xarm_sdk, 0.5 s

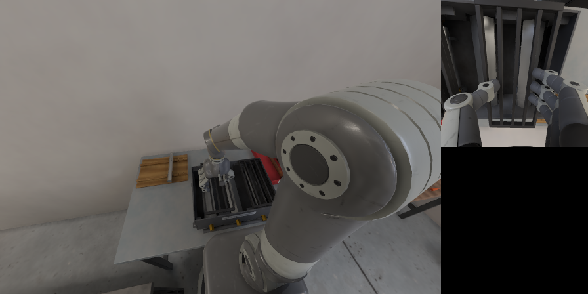R 388 99 163, 0 4 -100, 0 100 4, 61, tips 0 -42 175, 30 43 178, 0 43 178, -30 43 178. Base. Camera 20 143 788, 68 -12 -72, -18 -98 0
arm.set_servo_cartesian([388.4, 98.7, 163.4, 177.5, 0.0, -180.0])
arm.set_gripper_position(339)
arm.move_thumb(0.0, -41.5, 174.7)
arm.move_index(30.3, 42.6, 177.7)
arm.move_middle(0.0, 42.6, 177.7)
arm.move_ring(-30.3, 42.5, 177.9)
base.move(0.0, 0.0, 0.0)

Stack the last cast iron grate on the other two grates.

arm.set_servo_cartesian([387.8, -4.1, 169.7, 178.0, 0.0, -180.0])
arm.set_gripper_position(257)
arm.move_thumb(0.0, -12.7, 166.8)
arm.move_index(30.3, 26.6, 174.9)
arm.move_middle(0.0, 26.7, 174.9)
arm.move_ring(-30.3, 26.6, 175.1)
